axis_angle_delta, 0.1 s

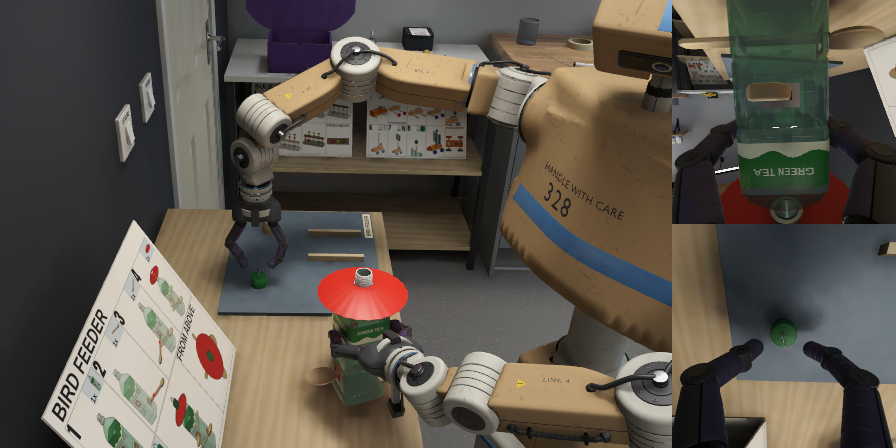R 460 -452 65, 0 0 -100, -90 43 0, 39, tips 0 -29 146, 0 27 146. L 417 -115 125, -8 -95 -31, 100 -9 0, 69, tips 0 43 146, 0 -43 147. Base. Camera 860 625 812, -41 -77 -50, -89 45 3

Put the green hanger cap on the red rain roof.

right position: 0.1 -0.1 -2.0; rotation: -0.43 -0.90 0.09 0.2; gripper: 4.4; thumb: 0.0 -0.2 0.0; index: 0.0 0.3 0.0
left position: 0.0 0.0 0.0; rotation: -0.96 0.17 -0.24 0.1; gripper: 5.4; thumb: 0.0 -0.5 0.0; index: 0.0 1.8 -0.3
base: 0.0 0.0 0.0
